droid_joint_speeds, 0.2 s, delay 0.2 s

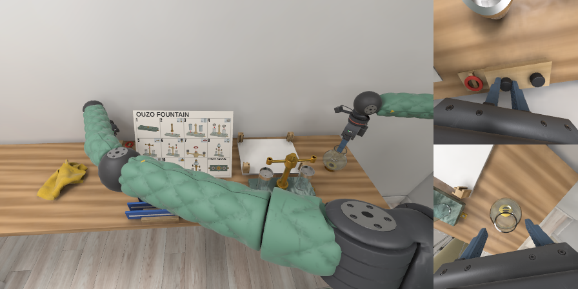R joints 88 35 -95 118 -94 85 -150, 644 -31 160, 0 0 -100, 80 -60 0, 80. L joints 66 72 -77 39 99 -72 -52, 685 1042 40, 13 -3 -99, 28 96 1, 22. Torso joints 684. Base. Camera -89 486 816, 72 3 -69, 7 -100 2

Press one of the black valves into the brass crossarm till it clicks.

[0.00, 0.00, 0.00, 0.00, 0.00, 0.00, 0.00, 0.27, -0.01, 0.02, 0.00, 0.03, 0.00, 0.01, 0.01, 0.89, 0.000, 0.000, 0.000, 0.00]
